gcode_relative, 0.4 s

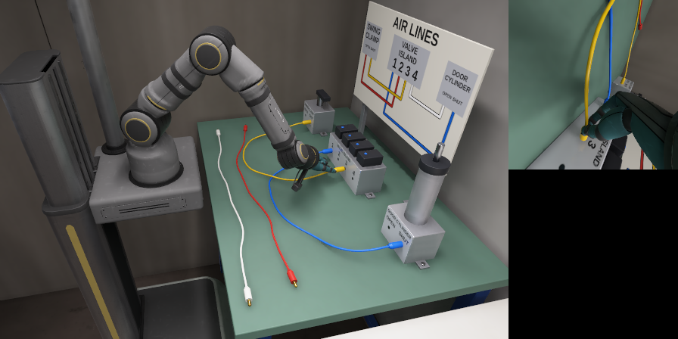R 561 -51 45, 85 -10 -51, 0 98 -18, 0, tips 13 32 105, 14 45 106, 6 36 59. Base. Camera 154 -848 655, 17 80 -58, 98 -21 0

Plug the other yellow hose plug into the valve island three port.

G91 G1 X5.3 Y0.0 Z0.1
